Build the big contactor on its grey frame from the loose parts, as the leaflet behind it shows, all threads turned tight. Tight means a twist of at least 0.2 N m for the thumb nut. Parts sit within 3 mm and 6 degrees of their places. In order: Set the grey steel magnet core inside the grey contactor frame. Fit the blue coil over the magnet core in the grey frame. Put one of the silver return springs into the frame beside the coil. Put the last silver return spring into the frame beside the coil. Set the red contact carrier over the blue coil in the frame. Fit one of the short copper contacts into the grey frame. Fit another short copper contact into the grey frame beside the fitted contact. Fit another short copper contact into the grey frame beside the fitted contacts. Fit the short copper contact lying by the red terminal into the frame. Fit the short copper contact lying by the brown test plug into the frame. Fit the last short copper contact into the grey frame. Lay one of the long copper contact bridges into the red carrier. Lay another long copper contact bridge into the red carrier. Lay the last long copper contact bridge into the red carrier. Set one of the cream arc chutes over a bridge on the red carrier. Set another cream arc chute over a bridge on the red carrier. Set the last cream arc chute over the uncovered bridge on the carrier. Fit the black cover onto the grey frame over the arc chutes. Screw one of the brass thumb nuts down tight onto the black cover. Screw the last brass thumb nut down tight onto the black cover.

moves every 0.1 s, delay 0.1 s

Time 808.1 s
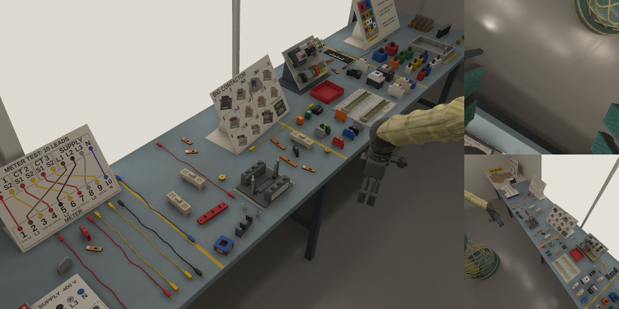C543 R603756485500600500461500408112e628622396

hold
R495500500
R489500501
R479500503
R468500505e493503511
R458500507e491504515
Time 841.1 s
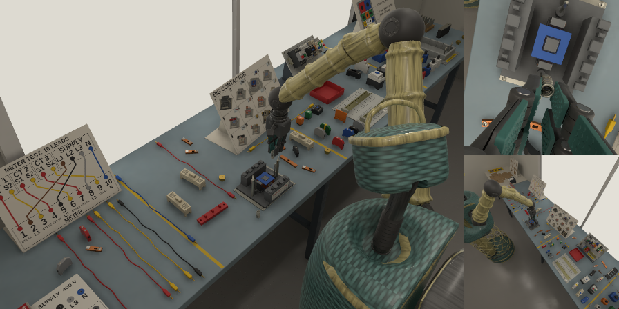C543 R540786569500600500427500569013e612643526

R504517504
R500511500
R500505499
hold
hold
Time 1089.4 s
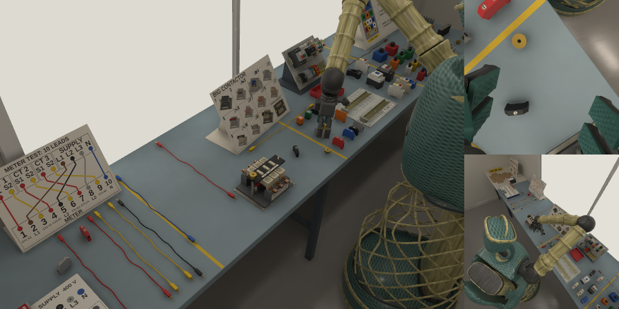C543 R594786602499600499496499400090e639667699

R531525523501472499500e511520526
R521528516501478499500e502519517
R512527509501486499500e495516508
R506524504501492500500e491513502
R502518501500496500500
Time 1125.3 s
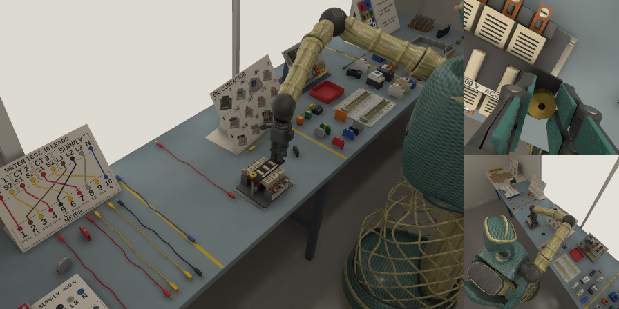C543 R543795570500600500568500573024e599702671

R500499500500551500500e502485493
R500499500500551500500e502484492
R500499500500552500500e502484491
R500499500500553500500
R501499500500553500500e504480489
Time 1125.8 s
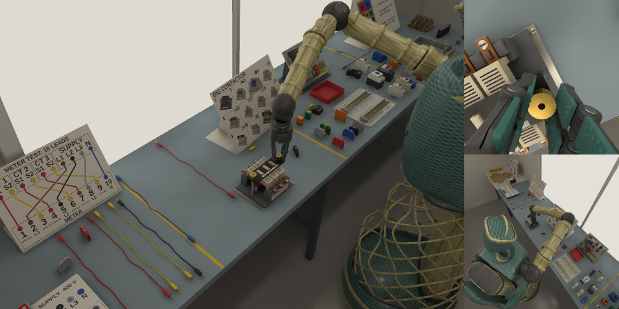C543 R543795570500600500599500485024e601693667

R501498500500553500500e503481488
R501498500500554500500e504480487
R501498499500554500500
R501498499500554500500e505478483
R501498499500554500500
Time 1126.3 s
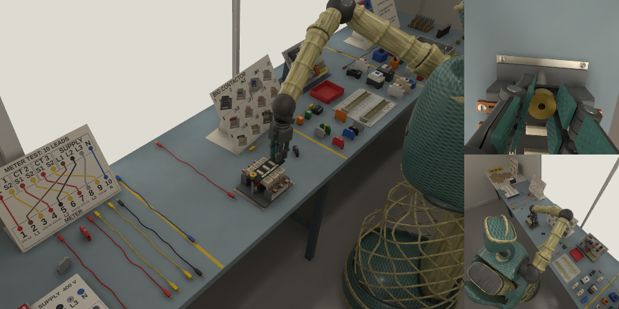C543 R543796570500600500539500408024e603682660

R501498499500555499500e506476480
R501498499500556499500e506477479
R501498499500557500500
R501497498500557500500e508475473
R501497498500556500504
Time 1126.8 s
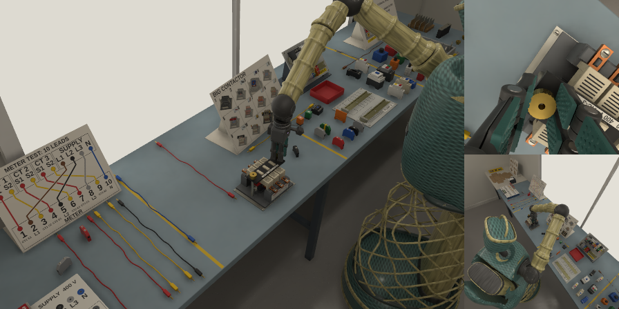C543 R543796570500600500440500420024e607670647

R501497498500556500500e510475469
R501497498500556500500
R501497497500548500500e510481470
R501497498500536500500
R501497499499520500500
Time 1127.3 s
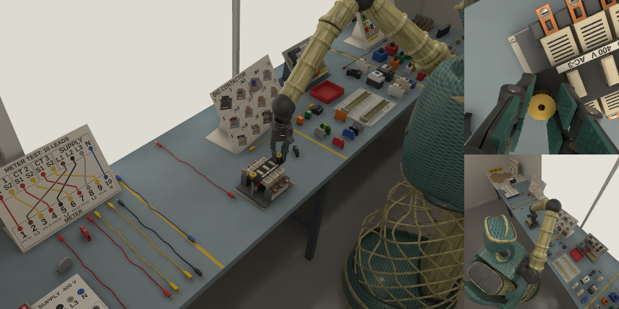C543 R543796570500600501400500504024e611659631

R501497498499508500500
hold
hold
R501497498500500500500
hold
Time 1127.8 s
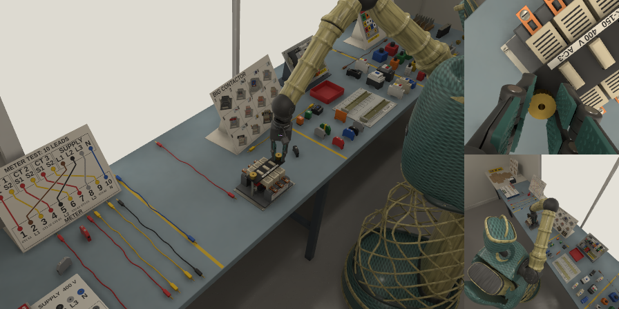C543 R543796570500600500401500516024e612659630

hold
R501497498500507500500
R501497498500512500500
R501497498500510500500
hold
hold
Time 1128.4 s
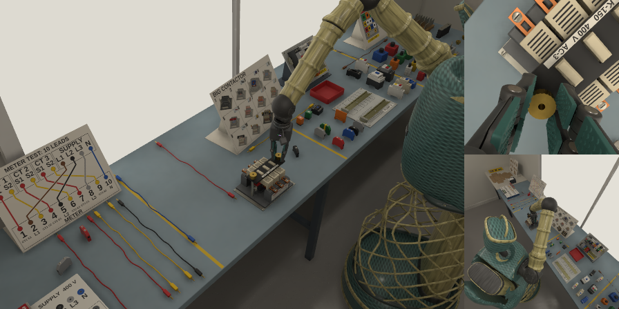C543 R543796570500600500404500526024e612657627

R501497498500501500510
R501497498500501500509
hold
hold
R500499500
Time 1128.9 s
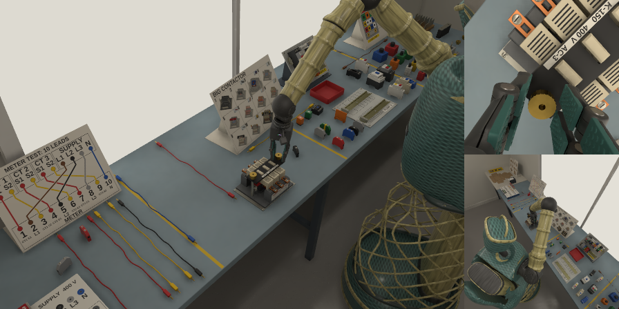C543 R543795570500600500404500527033e613657627

R500493500e502498506
R500484500
R500472500
R500462498500500500540e514484508
R497457494500498500540e514485508
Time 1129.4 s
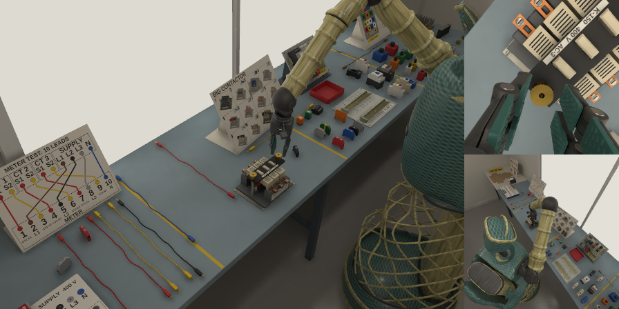C543 R543784569500600500404500527037e617652630

R493458489500497500540e511489502
R488464479500496500540e503496494
R483473470500494500527
R480482463500493499500
R478489461500493499500e485516475
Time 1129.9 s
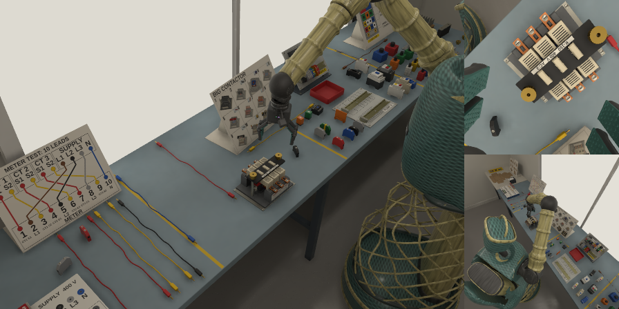C543 R536766557500600500402500518104e617651625

R478492461500493500500e484518476
R480493464500493501500e486517476
R484494469500494501500e489514479
R487495475500496501500
R490496483499497500500
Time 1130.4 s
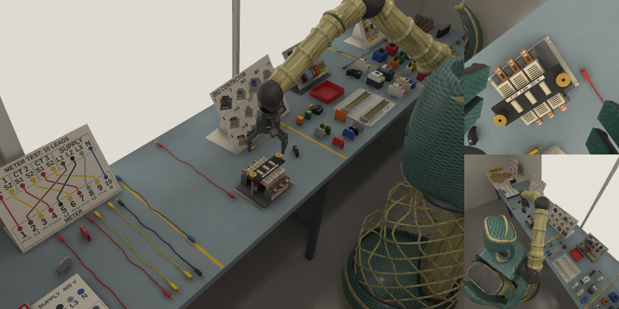C543 R526762538500600501400500507104e610660612

R494498489499498500500
R497498495
hold
hold
hold
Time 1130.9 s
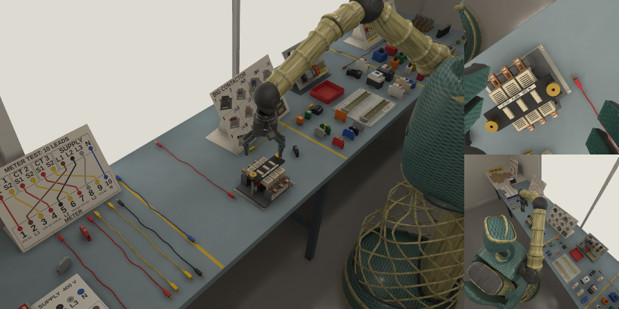C543 R525762535500600500400500505104e609661610

hold
R500500500
hold
hold
hold
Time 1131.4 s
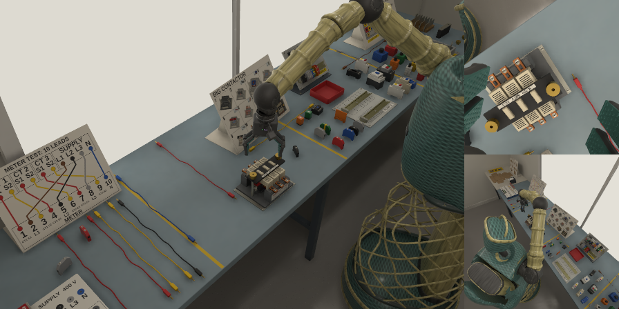C543 R524762535500600500400500505104e609661610

hold
hold
hold
hold
hold
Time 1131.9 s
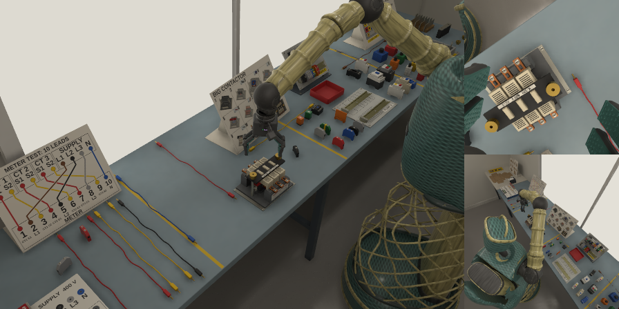C543 R524762535500600500400500505104e609661610

done
